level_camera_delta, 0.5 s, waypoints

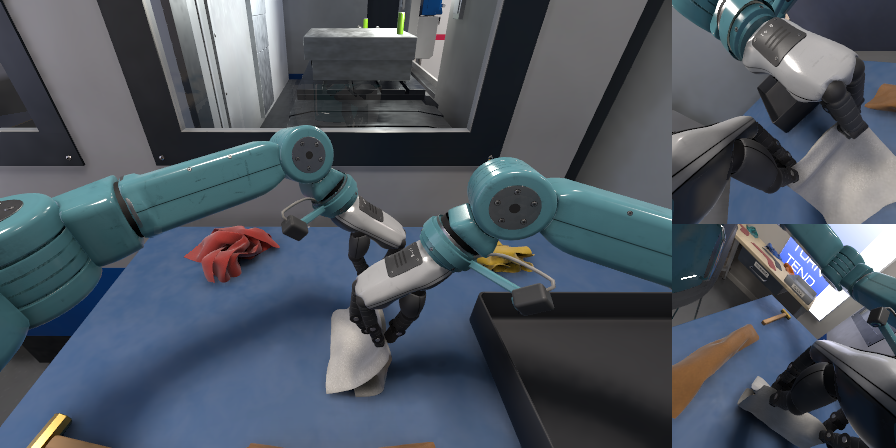R 60 349 245, 0 100 0, -100 0 0, 0, tips 15 37 125, 21 51 126, 5 53 126. L 59 349 347, 0 100 0, -100 0 0, 0, tips 15 -37 125, 21 -50 126, 4 -52 125. Base. Head 0 36. Camera 468, 0 58 81, 100 0 0

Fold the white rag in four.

R542536500501500500500t504532485i498480490m500489494 L542536500500500500500t504469485i498522489m500507495 B500500500
